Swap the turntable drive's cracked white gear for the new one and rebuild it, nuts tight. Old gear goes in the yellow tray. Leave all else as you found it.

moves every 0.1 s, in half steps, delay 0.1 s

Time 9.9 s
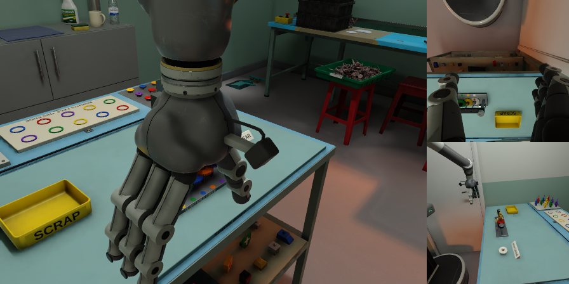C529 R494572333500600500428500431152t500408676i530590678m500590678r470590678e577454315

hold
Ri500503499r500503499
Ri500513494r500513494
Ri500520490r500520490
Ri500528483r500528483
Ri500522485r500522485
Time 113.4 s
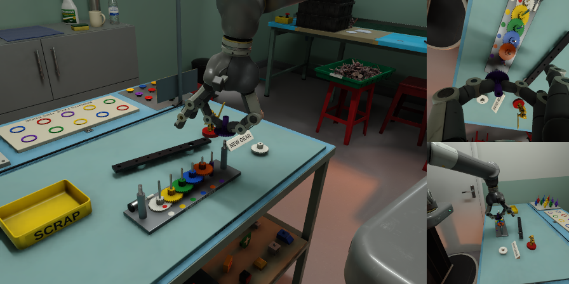C529 R509586423492600503406491534009t500483657i530599675m500515659r470598675e608490409

R562502506500420500500t500508496e559510485
R563508509501420498500m500488494e553514486
R563520509501420498500e547518489
R563540509501420498500e542522493
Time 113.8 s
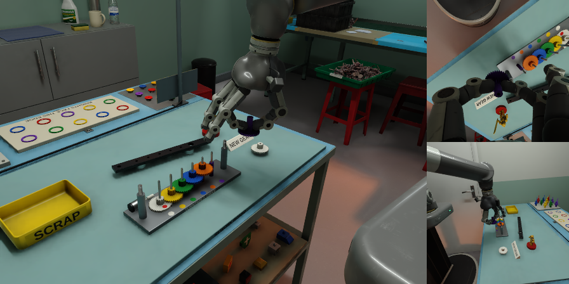C529 R523587425491600498404491474008t500483657i530598676m500514659r470594676e621493406

R561566508500424500500e534532502
R551586506498436499500e523540512
R531594503501460498500t500507497i500499500m500489495e509544520
R513588501501482498500e497542524
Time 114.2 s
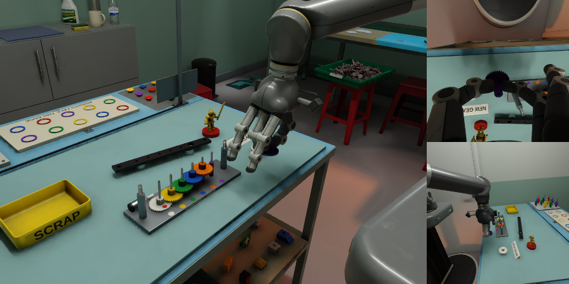C529 R535603426494600493430491429008t500483657i530598676m500514659r470594676e630500406

R503570499e492534521
R500550500t500506497i500498501m500490495
R500528500502500501500
R500512500t500505498m500491496
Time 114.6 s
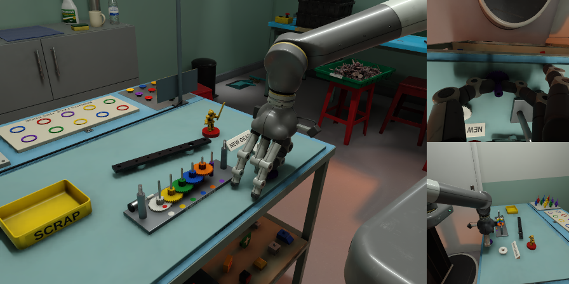C529 R536617426494600493433491426008t500483657i530596676m500515659r470594676e629508410

Rt500504498i500499500m500493497r500500501
Rt500503498m500494497
hold
hold
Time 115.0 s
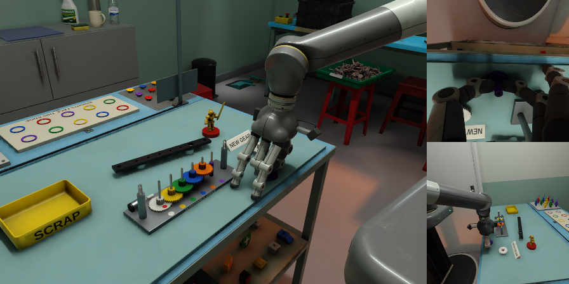C529 R536617426494600493433491426009t500482657i530595676m500515660r470595677e629509411

R500500500501498498500t500502499m500496498
R500500500501496498500t500501500i500500501m500499500
R500492500t500499500i500501500m500501500
R500478500500502500500t500497500i500499500m500502500
R500450500t500496500i500499500m500503500e507476485
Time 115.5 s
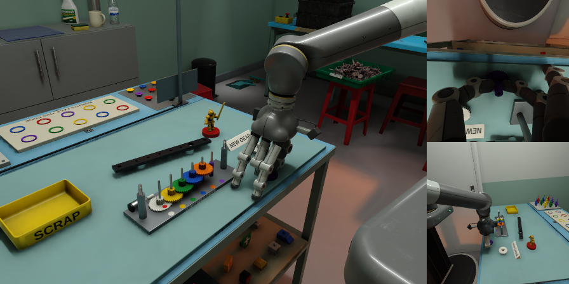C529 R536617426494600493434491425011t500482658i530596676m500516660r470594677e628508410

R498424499500504500500t500496500m500504500e507464478
R486416496500516500500i500508496r500507496e498460480
R469424493500532500500i500517491r500517491e487464487
R451452488498554499500i500517490r500521488e470478503
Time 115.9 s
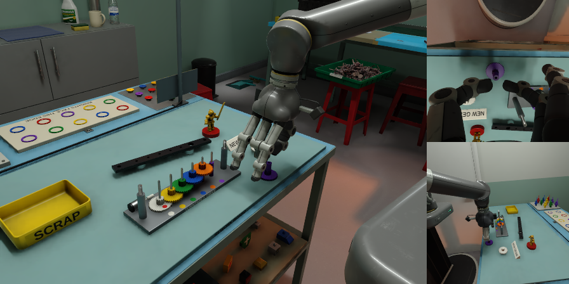C529 R535602426493600494430491429018t500478658i530596676m500520660r470595676e630501406

R437480484498570499500i500516489m500501500r500516490e454490516
R431494483500574500500i500515489r500511491e449494522
R431498483500574500500r500508493e446496523
R433498482500574500500i500507494r500508493e442498521
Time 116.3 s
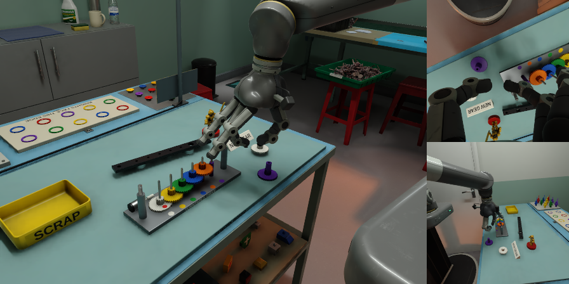C529 R522596423492600497405492470020t500477658i530617663m500521660r470616664e621497409

R432500484499574502500e440496517
R431500483501576503500e436496516
R431500483502576501500e431498516
R432500481500576500500e428500514
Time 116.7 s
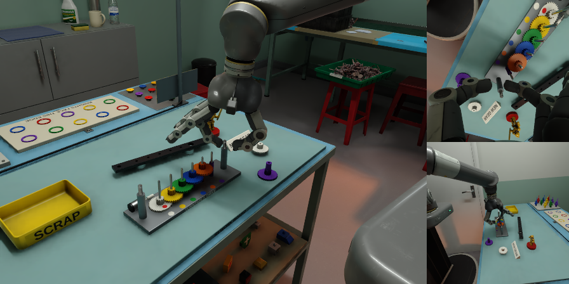C529 R507596419492600502404492527021t500477658i530624657m500521660r470624658e607496413

R446500485499560502500i500501500
R466500491501536503500
R486498496502516501500
hold
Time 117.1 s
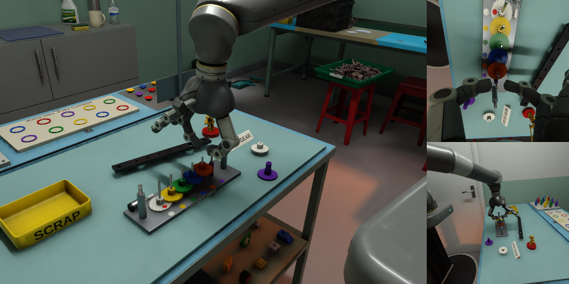C529 R495596416494600506425491565021t500477658i530625656m500521660r470624657e594496415

hold
R502500501499500502500
hold
hold
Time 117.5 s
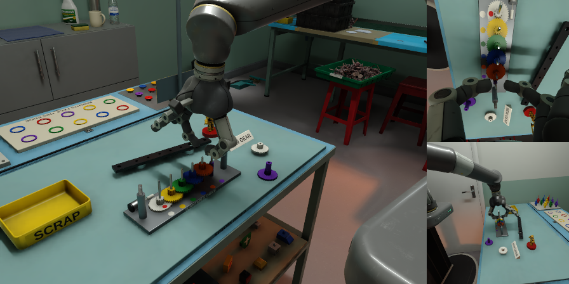C529 R495595416493600506426491567021t500477658i530625657m500521660r470624657e594496415

R498510499
R498524499500502500500
R499540502
R499550502500502500500e489528514
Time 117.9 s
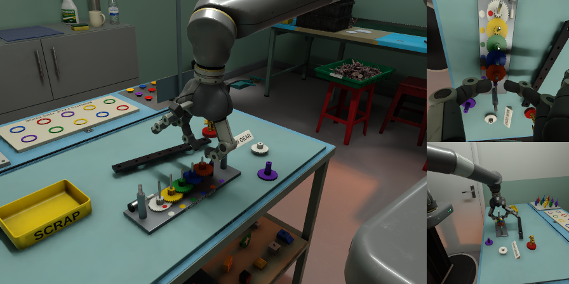C529 R495598416493600506427491567021t500477658i530625657m500521660r470624657e593497415

R500542500500502500500e490526513
R500526500t500502500m500498500e495516508
R500510500500498500500t500505500m500495500
R500504500500496500500m500495500
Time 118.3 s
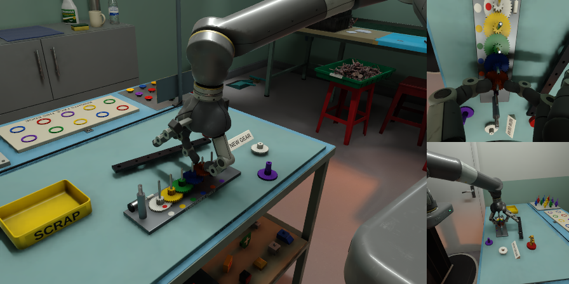C529 R495607416494600506427491568020t500477658i530625657m500521660r470624657e591502418

Rt500504500m500495500
Rt500499500m500499499
Rt500503498i500498502m500493496r500498502
Rt500508495i500495505m500485491r500494505
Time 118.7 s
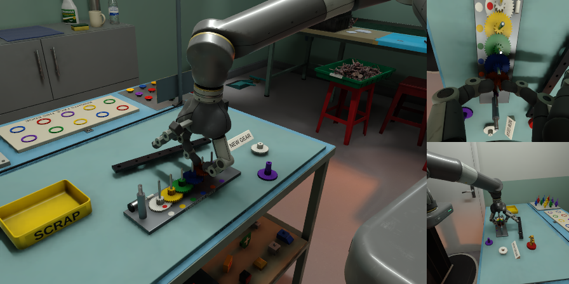C529 R495607416494600506426492567012t500481658i530625657m500516661r470624657e591502418

Rt500513492i500492507m500479487r500493506
R500496500t500512493i500492507m500482489r500492506
R500488500t500511495i500492506m500484492r500492506
R502468501t500507497i500491506m500489495r500492506
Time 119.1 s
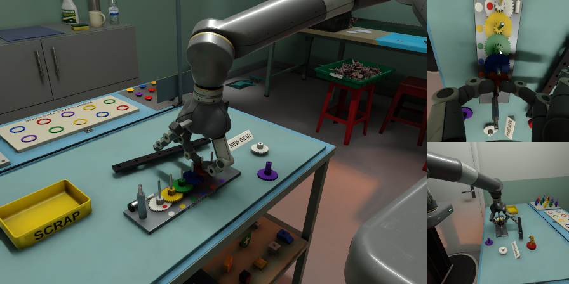C529 R495607416494600506426492567008t500482656i530618663m500513658r470617663e591502418

R502444501t500504499i500492506m500494498r500492505
R500430500t500504498i500492505m500493497r500492505e514466481
R501428498500498500500t500505498i500492505m500492496r500492505e514470481
R507448497500488500500i500498501r500492505
